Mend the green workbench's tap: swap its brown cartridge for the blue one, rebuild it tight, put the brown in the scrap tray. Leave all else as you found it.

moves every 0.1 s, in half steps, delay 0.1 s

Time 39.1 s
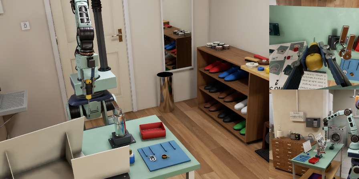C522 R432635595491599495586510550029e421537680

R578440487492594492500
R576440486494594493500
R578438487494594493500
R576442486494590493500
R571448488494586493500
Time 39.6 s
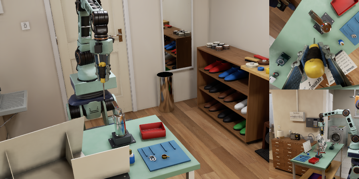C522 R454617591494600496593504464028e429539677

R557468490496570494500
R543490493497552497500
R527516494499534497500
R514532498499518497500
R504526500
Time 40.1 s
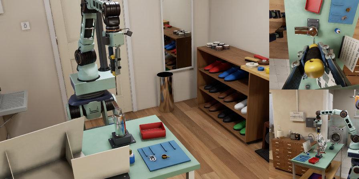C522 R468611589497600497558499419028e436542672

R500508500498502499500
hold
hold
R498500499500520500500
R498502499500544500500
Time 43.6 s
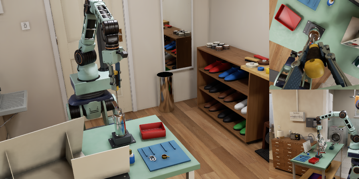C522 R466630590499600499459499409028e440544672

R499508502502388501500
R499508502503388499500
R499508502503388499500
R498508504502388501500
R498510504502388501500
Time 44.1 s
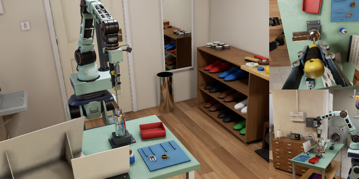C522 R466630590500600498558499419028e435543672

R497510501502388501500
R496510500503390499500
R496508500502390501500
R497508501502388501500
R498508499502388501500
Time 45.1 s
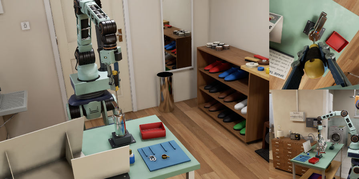C522 R465630590502600498542501591028e426542669

R499508497500388500500
R499508497500386500500e493504490
R501508498500388500500
R501508498502388501500
R501508498502388501500
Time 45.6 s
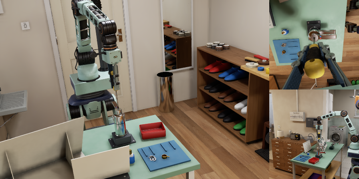C522 R465630590502600499443502582028e424543666

R501508498502390501500
R503508499500390500500
R503510499500390500500
R503510499503390499500
R502510501503408499500
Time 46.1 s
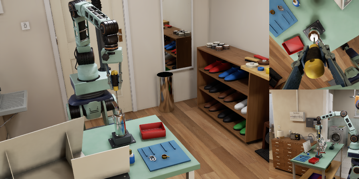C522 R465630589500600500400500493028e421544663

R502510501501432498500e482504487
R502510501500462500500e482504487
R500510500e491504491
hold
hold
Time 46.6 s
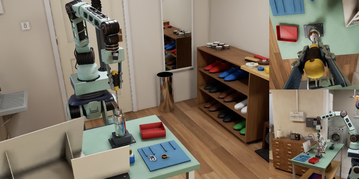C522 R466630589500600500412500453028e417545661

R500500500
R499490497503504499500
R498488499501524498500
R498494499500552500500
R497498501500578500500
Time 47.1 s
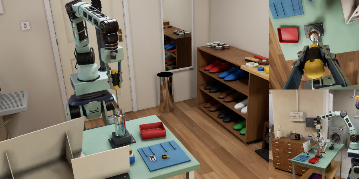C522 R465629589501600501406501466028e417545661

R498500499500598500500
R496498500500608500500
R497498501499610502500
R497500501499610502500
R499500502500610500500
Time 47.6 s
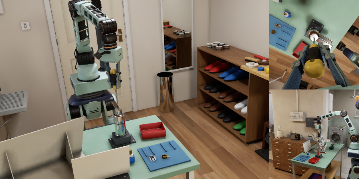C522 R465629589502600500417501556028e421543664

R497498503500610500500
R498500504500610500500
R500500504500610500500
R501500503500610500500
R499498502500608500500
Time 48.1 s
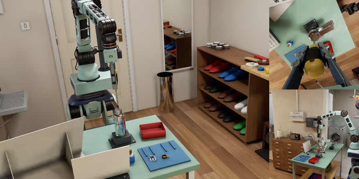C522 R465629590502600499507501600028e424542667

R501498503500610500500
R501500503500610500500
R503500503500610500500
R504500502500610500500
R504500502500610500500
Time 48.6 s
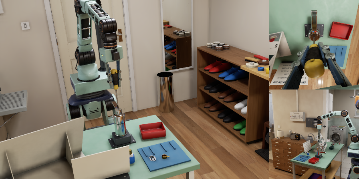C522 R465629591501600498589500545028e427541670

R502500501500610500500
R502500501500610500500
R503500499500610500500
R503500497500610500500
R503498497500610500500
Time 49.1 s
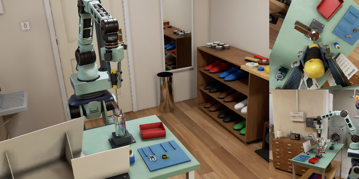C522 R466629591500600498584499446028e431542671

R502498496498610499500
R501498498498612499500
R501500498500610500500
R499500497500610500500
R499500497500610500500
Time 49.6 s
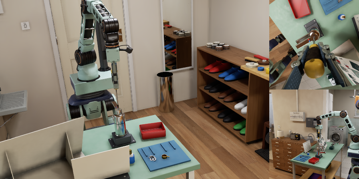C522 R466629590499600499496499400028e436543671

R499498497500610500500
R499498497500608500500
R499500497500590500500
R498502499500566500500
R498510499500536500500
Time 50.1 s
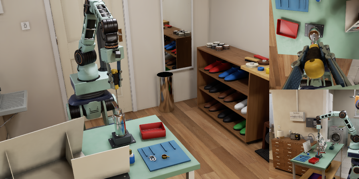C522 R466629589500600500417500444028e440544672

R500516500500508500500
R500512500500476500500
R502504501500448500500
R502504501500420500500
R501506503500398500500
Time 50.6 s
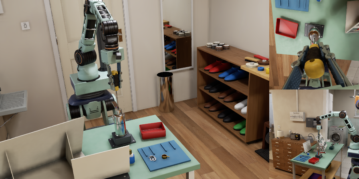C522 R466630589500600500427500431028e440544671

R501506503500390500500
R501506503500388500500
R501506503502388501500
R499506502502388501500
R498506504503388499500
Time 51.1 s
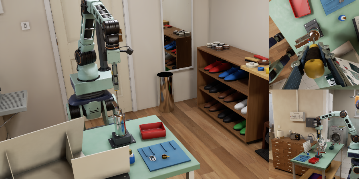C522 R466630590499600499520499402028e436543671

R497506503501388498500
R497506503500386500500
R499506502502386501500
R497506501502388501500
R497506501502388501500
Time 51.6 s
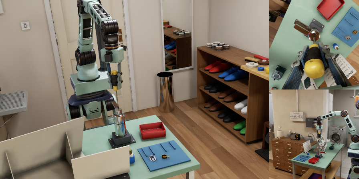C522 R466630591500600497595499468028e431542671

R497506501502386501500
R498506499502388501500
R496506498502388501500
R496506498502386501500
R498506499502388501500
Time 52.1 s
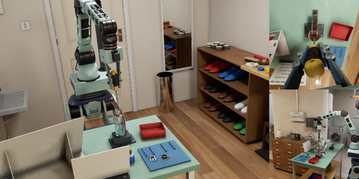C522 R465630590502600498576500566028e427542670

R498506499500388500500
R498508499500386500500
R499508497502386501500
R502508496501388503500
R501508498502388501500
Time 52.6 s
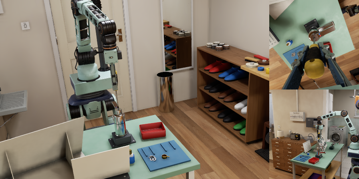C522 R465630590502600499481501598028e423542667

R501508498500388500500
R501508498500388500500
R501508498502388501500
R501508498502386501500
R503508499500388500500
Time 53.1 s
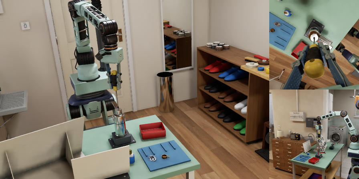C522 R465630589501600500406501534028e420544663

R502508501500392500500
R503508499502408501500
R501508498502430501500
R500508500501460498500
hold
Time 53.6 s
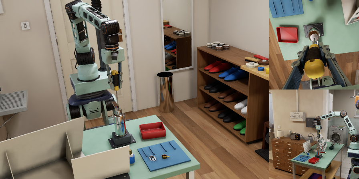C522 R466630589500600500411500455028e417545660

hold
hold
R501498498
R500490500500504500500
R500490500500524500500
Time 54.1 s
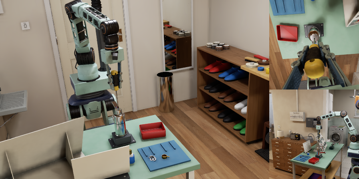C522 R466630589500600501411501454028e417545660

R500494500500550500500
R498498499500578500500
R498500499500600500500
R497498501500608500500
R497498501499608502500
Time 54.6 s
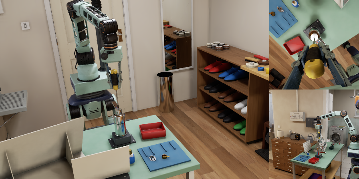C522 R465629589502600501402501518028e419544662

R497500503500610500500
R497500503500610500500
R497498503500610500500
R499500502500610500500
R499500502500610500500
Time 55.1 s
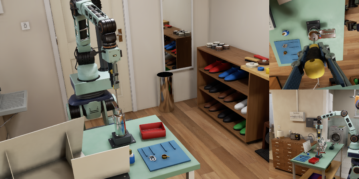C522 R464628590502600499466501594028e422543666

R501498503500610500500
R500498504500610500500
R501500503500608500500
R501500503502608501500
R501500503502610501500
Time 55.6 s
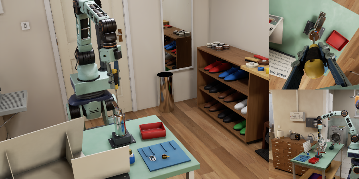C522 R465628590502600498563500578028e425541669

R504500502500612500500
R504500502500610500500
R502500501500610500500
R503500499500610500500
R503498499500610500500
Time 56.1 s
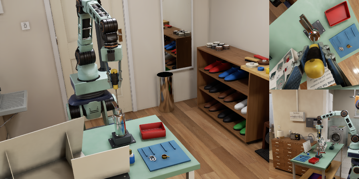C522 R465629591501600498599499484028e429542671

R503498499500610500500
R503500497500610500500
R503500497499610502500
R502500496499610502500
R501498498500610500500
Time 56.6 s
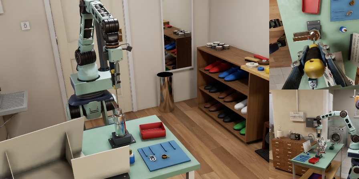C522 R466628590499600499536499407028e434542671

R499498497498610499500
R499500497498610499500
R499500497500610500500
R499500497500608500500
R497498497500588500500
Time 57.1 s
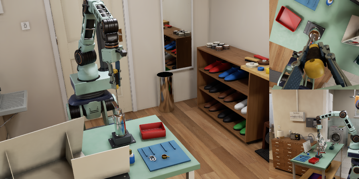C522 R466628589500600500438500421028e438543672

R498500499500566500500
R500510500500536500500
R499518502500508500500
R500512500500476500500
R502504501500448500500
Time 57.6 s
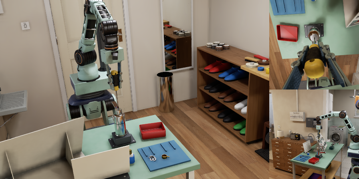C522 R466630589500600500413500450028e440544672

R502506501500420500500
R501506503500398500500
R501506503500388500500
R501506503502388501500
R501506503502388501500
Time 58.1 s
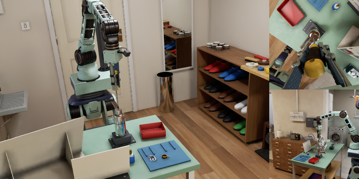C522 R466630590499600499479499402028e437543671

R499506502502386501500
R498506504501388498500
R497506503501388498500
R499506502502388501500
R499506502502388501500
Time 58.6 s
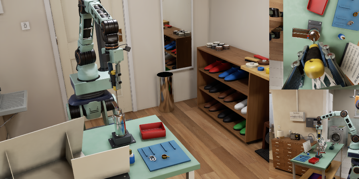C522 R466630591500600498574498432028e432542671

R497506501502388501500
R497506501500388500500
R497506501502386501500
R496506498502388501500
R496506498502386501500
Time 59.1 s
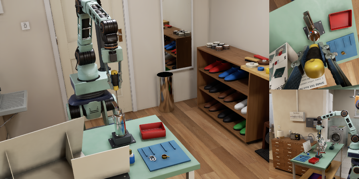C522 R465630591501600497595500530028e428541670

R498508499502388501500
R498508499502386501500
R498508499502388501500
R499508497502388501500
R499508497502388501500
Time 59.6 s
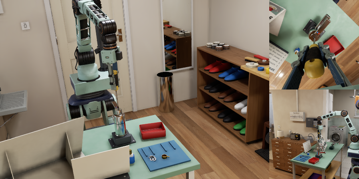C522 R465630590502600498523501597028e425542668

R499508497502388501500
R501508498500388500500
R501508498500388500500
R501508498502388501500
R503508499502386501500
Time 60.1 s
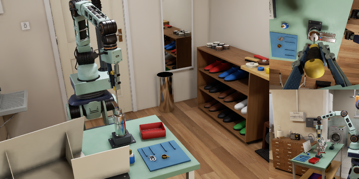C522 R465630589502600500428502569028e421543665

R503508499502388501500
R503508499500388500500
R503508499503392499500
R502508501503408499500
R502508501501430498500
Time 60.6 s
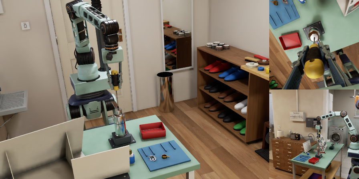C522 R466630589500600500403500475028e418545661

R500508500500462500500
R500508500500486500500
hold
hold
R500498500
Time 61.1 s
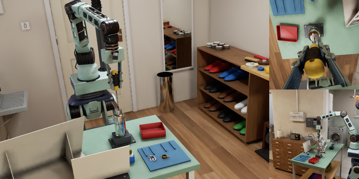C522 R466630589500600500412500453028e417545660

R500490500500504500500
R498490499500524500500
R498494499500550500500
R498498499500580500500
R498498499500600500500
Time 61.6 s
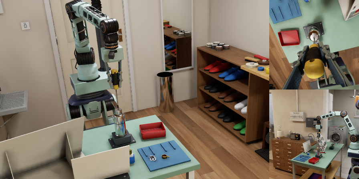C522 R465628589501600500402501479028e417545661

R497498501500606500500
R497500501500608500500
R497500501500610500500
R497500501500612500500
R498498504500610500500
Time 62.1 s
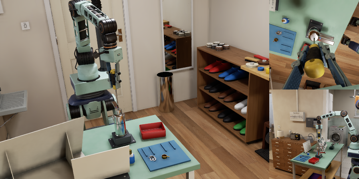C522 R465628589502600500431501572028e421543664

R498498504499608502500
R498500504499610502500
R499500502500610500500
R501500503500610500500
R501500503500610500500
